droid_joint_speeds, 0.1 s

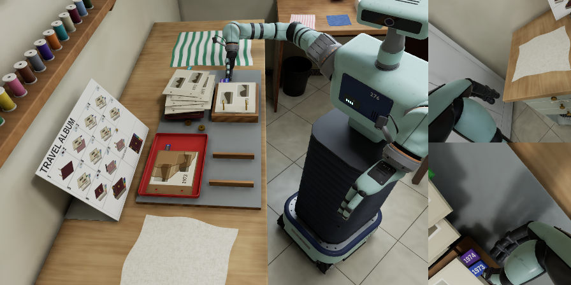R joints -38 60 53 96 -98 106 -108, 270 -548 963, 63 75 -19, -12 -14 -98, 17, tips 13 24 105, 19 53 105, 5 54 105. L joints 104 83 -56 107 123 -109 85, 497 259 1205, 0 0 -100, -100 0 0, 81, tips 13 10 103, 18 -89 104, 3 -90 105. Torso joints 223. Base. Camera 903 391 1798, -32 -58 -75, -82 56 -8

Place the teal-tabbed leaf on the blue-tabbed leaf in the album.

[0.20, 0.44, -0.21, -0.99, 0.12, 0.12, -0.45, 0.79, 0.000, 0.000, 0.000, 0.011, 0.002, 0.001, 0.000, 0.000, 0.000, 0.00, -0.02, 0.00, -0.02, -0.01, 0.00, 0.00, 0.00, 0.000, 0.000, 0.000, 0.000, 0.000, 0.000, 0.000, 0.000, 0.000, 0.000, 0.000, 0.000, 0.00]
